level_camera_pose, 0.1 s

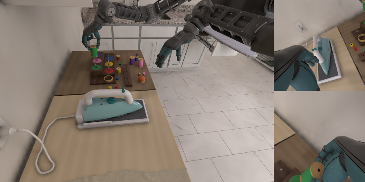R -239 367 768, -1 100 1, -94 0 -34, 33, tips 15 21 124, 24 70 126, 6 69 125, -10 44 56. L 166 313 554, 0 100 0, 91 0 41, 96, tips 15 12 123, 21 -106 124, 4 -106 125, -13 -107 122. Base. Camera 567, 4 68 73, 100 -6 0
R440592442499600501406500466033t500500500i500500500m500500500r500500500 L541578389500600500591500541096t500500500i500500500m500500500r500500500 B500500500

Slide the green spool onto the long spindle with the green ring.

R440592442498600501406499466018t500507499i500495499m500497499r500499502
